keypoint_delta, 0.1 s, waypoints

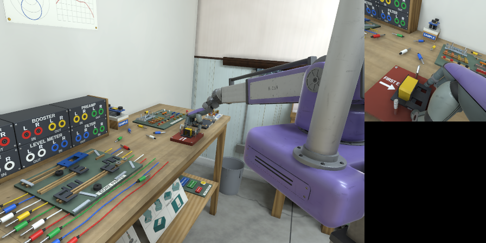R 66 435 1146, -15 92 -35, -90 1 43, 29, tips 16 13 122, 15 80 123, 7 32 70, -8 29 65, -17 31 57. Base. Camera 466, 2 32 95, 100 -5 0

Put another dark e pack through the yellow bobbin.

R497500493486500508513500496t500508499i500492500m500500500r500500499l500500500 B500500500
